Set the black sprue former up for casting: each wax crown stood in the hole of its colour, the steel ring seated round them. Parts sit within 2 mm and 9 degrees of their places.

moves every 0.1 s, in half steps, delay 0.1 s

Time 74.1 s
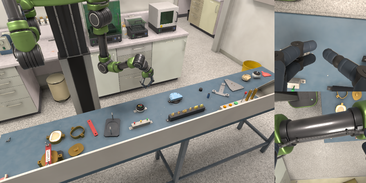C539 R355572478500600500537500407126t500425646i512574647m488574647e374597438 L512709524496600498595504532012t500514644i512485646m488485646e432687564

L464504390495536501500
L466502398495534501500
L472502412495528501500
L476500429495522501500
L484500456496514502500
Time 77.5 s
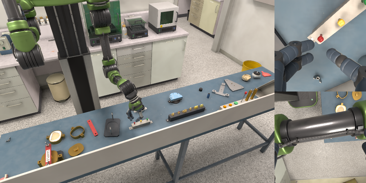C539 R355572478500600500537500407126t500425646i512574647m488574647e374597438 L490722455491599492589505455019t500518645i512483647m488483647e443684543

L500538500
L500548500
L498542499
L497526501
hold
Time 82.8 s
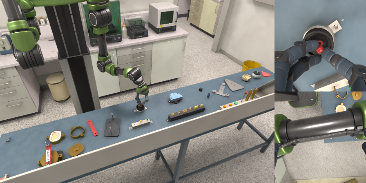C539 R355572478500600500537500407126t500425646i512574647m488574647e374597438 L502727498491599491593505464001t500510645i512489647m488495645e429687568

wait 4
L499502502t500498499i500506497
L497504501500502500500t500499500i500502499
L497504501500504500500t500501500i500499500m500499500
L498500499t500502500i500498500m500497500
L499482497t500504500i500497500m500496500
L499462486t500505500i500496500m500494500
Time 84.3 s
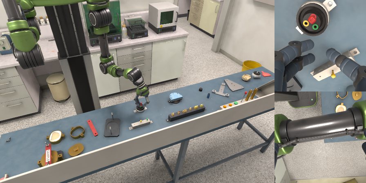C539 R355572478500600500537500407126t500425646i512574647m488574647e374597438 L502721485491599492591505460018t500518645i512482647m488484646e436687560

L496504378498508499500
L496522403
L497542434499504502500
L497554466
L498550487
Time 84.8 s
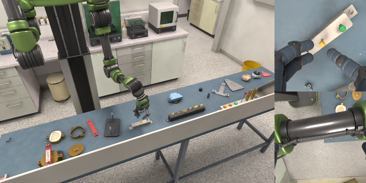C539 R355572478500600500537500407126t500425646i512574647m488574647e374597438 L501723461491599493589505455020t500519645i512482646m488482647e446684544

L498532499498500499500
hold
hold
L499500502
hold
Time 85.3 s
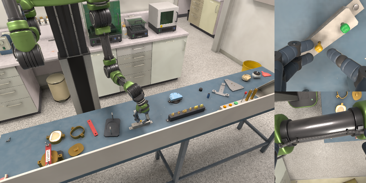C539 R355572478500600500537500407126t500425646i512574647m488574647e374597438 L501731458490599492589505455020t500519645i512482646m488482647e446684544

Lt500496500i500503500m500504500
Li500504500m500505500
Lt500496500i500504500m500505500
Lt500496500i500504500m500505500
Lt500496500i500504500m500505500
Lt500496500i500504500m500505500
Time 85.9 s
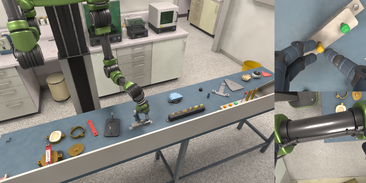C539 R355572478500600500537500407126t500425646i512574647m488574647e374597438 L501731458490599492589505455009t500514645i512487646m488489647e446684544

Lt500495500i500504500m500506500
Lt500499500i500501500m500501500
Lt500497499i500503499m500502499
Lt500496498i500505498m500503498
L499496502
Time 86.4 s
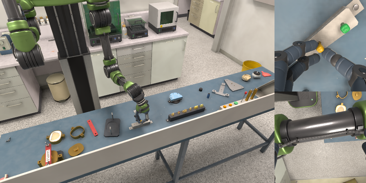C539 R355572478500600500537500407126t500425646i512574647m488574647e374597438 L501731458490599492589505455003t500511646i512488647m488494646e446684544

L499476502t500495498i500507498m500503499
L499454506
L497430521
L495424545500498500500i500507497
L492442578500494500500m500501500
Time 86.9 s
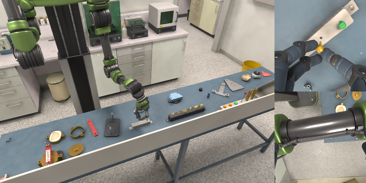C539 R355572478500600500537500407126t500425646i512574647m488574647e374597438 L501725459491599492589505455000t500509645i512488647m488497645e446684544

L490470605500490500500
L488490618500490500500
L489498616500490500500
L490500602502492501500
L491502587502494501500
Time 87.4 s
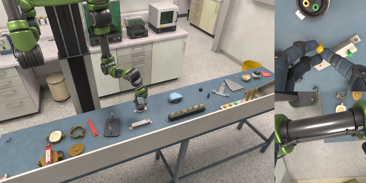C539 R355572478500600500537500407126t500425646i512574647m488574647e374597438 L499718483491599491592504461000t500509645i512488647m488497645e438687558

L492502569502496501500
L493502556500496500500
L496500535
L497498517
hold
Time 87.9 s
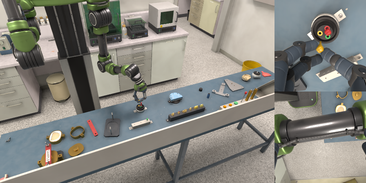C539 R355572478500600500537500407126t500425646i512574647m488574647e374597438 L498718496491599491593505464000t500509645i512488647m488497645e430687567

hold
hold
L497512501506500497500
L496526502509500496500
L496532502509500496500
L496530502
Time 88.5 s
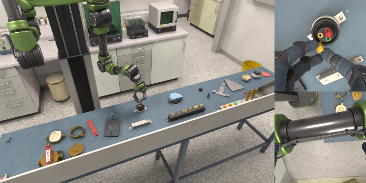C539 R355572478500600500537500407126t500425646i512574647m488574647e374597438 L498720496492600494593505464000t500509645i512488647m488497645e430687568

L497524501
L499522502
L499520502
L499518502i500508497
hold
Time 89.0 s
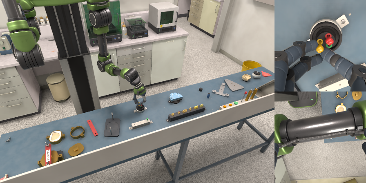C539 R355572478500600500537500407126t500425646i512574647m488574647e374597438 L498726496493600496593505464000t500509645i512488647m488497645e429687568

L498508503
hold
hold
Lt500494498i500510496m500502499
L499504502i500511496m500503499
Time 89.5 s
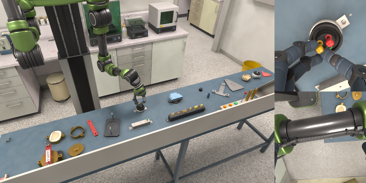C539 R355572478500600500537500407126t500425646i512574647m488574647e374597438 L498727496493600496593505464000t500509645i512488647m488497645e429687569

L499506502t500493498
Lm500502499
L499508502
L499508502
hold
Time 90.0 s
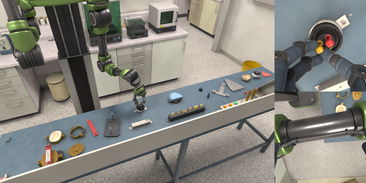C539 R355572478500600500537500407126t500425646i512574647m488574647e374597438 L498727496493600496593505464000t500509645i512488647m488499645e429687569

hold
hold
L498506503
hold
L498508503
hold
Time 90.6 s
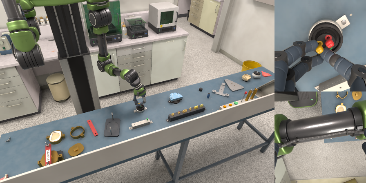C539 R355572478500600500537500407126t500425646i512574647m488574647e374597438 L498728496493600496593505464000t500509645i512488647m488499645e429687569

hold
L498506503t500495498i500508497
L498504503t500498499i500503499m500501500
L499502502t500501500i500499500m500499500
L499500502t500502500i500498500m500498500
L498498503t500504500i500497500m500496500
L498496503t500505500i500496500m500495500
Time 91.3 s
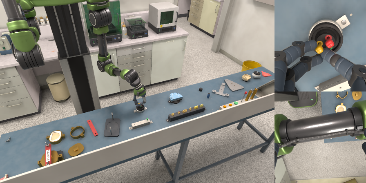C539 R355572478500600500537500407126t500425646i512574647m488574647e374597438 L498728496493600496593505464000t500510645i512487647m488498645e429687569

L498492503t500513500i500488500m500483501
L499488502t500519501i500482500m500477502
L501484503t500519501i500483500m500475502
L503482502i500490500m500483501
L509486505t500506500
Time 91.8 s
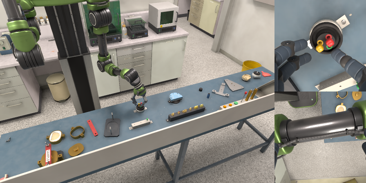C539 R355572478500600500537500407126t500425646i512574647m488574647e374597438 L498726496493600496593505464033t500526646i512472647m488479646e429687569

L515490506i500499500
L518496508
L518504508
L514512508
L509516505
